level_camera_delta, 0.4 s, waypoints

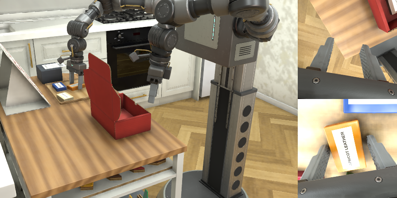R -366 637 1600, -9 99 -9, -71 0 70, 64. L 20 456 1050, -14 99 4, 17 -1 99, 45. Base. Camera 657, 1 41 91, 100 -1 0

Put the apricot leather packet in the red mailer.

R500500500500500500463 L500500500 B500500500
